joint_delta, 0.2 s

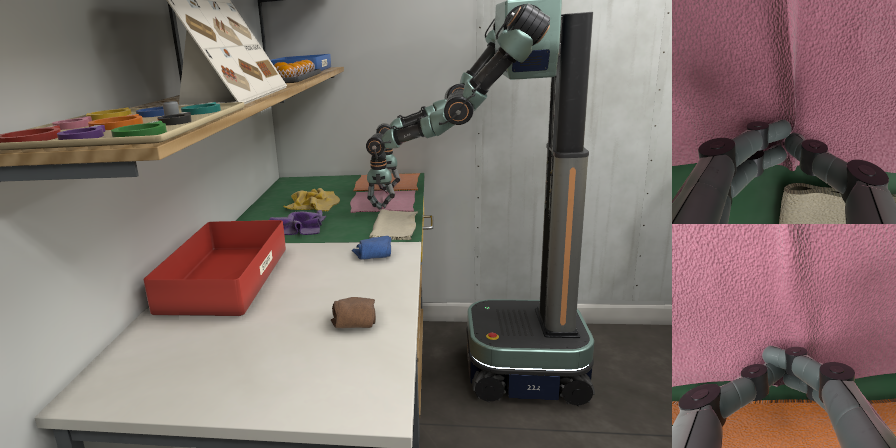R joints 33 -12 40 -6 -73 9, 555 -107 18, -1 6 -100, 100 -1 -1, 0, tips 0 -8 140, 12 -9 142, -12 6 143. L joints 34 -11 38 -6 -72 8, 560 110 18, -1 -6 -100, -100 1 1, 0, tips 0 9 142, 12 -2 145, -12 -5 143. Torso joints 849. Base. Camera 347 2071 630, 19 -93 -32, -98 -17 -7

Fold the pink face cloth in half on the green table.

R484502562516430485500t500513493i500490494m500490495 L478502570519428488500t500484491i500518491m500511495 B500500500
